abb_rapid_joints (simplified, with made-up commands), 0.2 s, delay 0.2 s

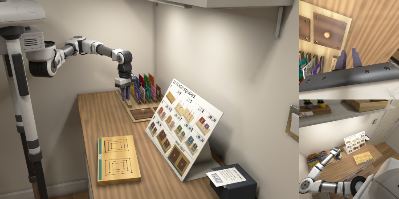R joints -49 95 91 125 87 86 -2, 624 -94 113, 0 0 -100, -96 -27 0, 18. Torso joints 649. Base. Camera -34 -1385 702, 49 78 -38, 85 -53 0
MoveAbsJ [-48.9,94.7,91.3,125.1,86.9,86.2,-1.7], v10, fine, tool0;
g_MoveTo 18.2;
Set_torso [648.6];
Set_base [0.0,0.0,0.0];

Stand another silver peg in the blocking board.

MoveAbsJ [-58.0,94.5,92.1,115.4,87.1,86.2,17.1], v300, fine, tool0;
Set_base [-0.3,0.0,0.0];
